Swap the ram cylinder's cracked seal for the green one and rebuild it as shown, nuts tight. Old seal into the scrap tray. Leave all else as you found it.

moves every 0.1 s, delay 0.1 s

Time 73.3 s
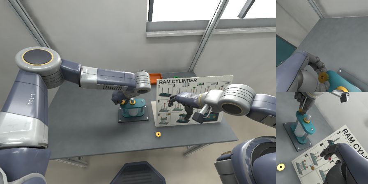C550 R549611314500600499443500582076t514501624i523593626m506593626r490540566l478539559e624542246 L479622336500600501596500473020t516470624i524436625m506434625r490457556l478459551e435545312 E495550

L497499497499458500500t500494498i500501499m500503499
L498500497499478499500t500501500i500499500m500499500e506503501
L499500497499491499500t500501500i500498500m500498500
Lt500502500i500497501m500496500
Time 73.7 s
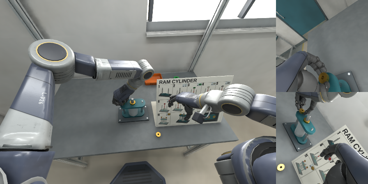C550 R549611314500600499443500582076t514501624i523593626m506593626r490540566l478539559e624542246 L479622336499600501594500534022t516472624i524435624m506434625r490457556l478459551e443542312 E495550

Lt500502500i500496500m500496500
Li500498500m500498500
Lt500501500i500499500
L499500499t500502500r500501501l500501501
L499500499500509500500i500499500r500501502l501502503
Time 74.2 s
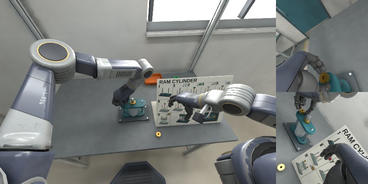C550 R549611314500600500443500582076t514501624i523593626m506593626r490540566l478539559e625542246 L479622336500600500593500536029t516475624i524431625m506430625r490457556l478459551e444542312 E495550

L499500499500531500500t499502500i500498500m500499500r500502506l500502505e497489497
L499499498500550499500r500501504
L499498498500557500500r500501506l500500502e485477492
L499499498500558500500t500501500r500501505l500499503e476483492
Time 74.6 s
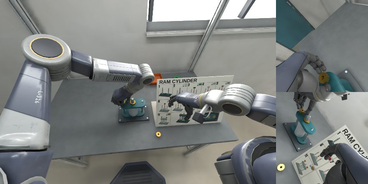C550 R549611314500600500443500582076t514501624i523593626m506593626r490540566l478539559e624542246 L479623336500600500600500494033t515477624i524429625m506429625r490459561l478461555e442538311 E495550

L499500498500558500500r500501503e464492492
L499500499500558499500r500500502l501500502e453500489
L499499499500558499500l501500501
L499499498501556499500e444504478
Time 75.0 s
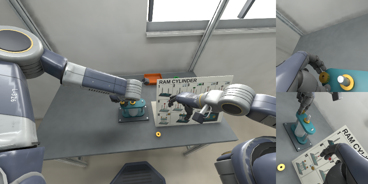C550 R549611314500600500443500582076t514501624i523593626m506593626r490540566l478539559e625542246 L479623336500600499558500418034t515477624i524429625m506429625r490460565l478460558e427533307 E495550

L499499498501551499500l500501501
L499500499500547500500
L499499500500541500500e464506477
L499499500500535499500e468513480
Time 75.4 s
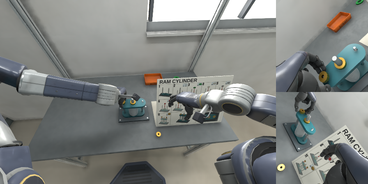C550 R549610314500600500443500582076t514501624i523593626m506593626r490540566l478539559e625542246 L479622335499600500482499402034t515477624i524429625m506429625r490460566l479461559e407533297 E495550

L499500501500532499500e474516484
L498500501500530499500e483511488
L499499500500528499500e486514491
L499499500500527499500
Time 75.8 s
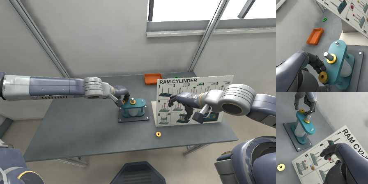C550 R549611314500600500443500582076t514501624i523593626m506593626r490540566l478539559e625542246 L479623335499600500436499423034t515478624i524429625m506429625r490460566l479461559e396538290 E495550

L499499500501526500500e487531495
L499500500501526500500e489547497
L500500499500531500500e494562499
L500499499500537500500e505567504
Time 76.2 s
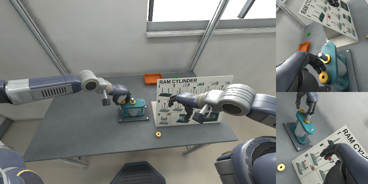C550 R549611314500600500443500582076t514501624i523593626m506593626r490540566l478539559e625542246 L479622336500600500411500454034t515478624i524429625m506429625r490460566l479461559e390551288 E495550

L499500499500541500500t500498500i500501500m500502500e516551511
L499501499500548501500t500496499m500501500
L500500499501555501500t500490498i499504499m500503499r500500497l500499498
L501500499501558501500t501485497i499506499m500506499l501500497e544496536
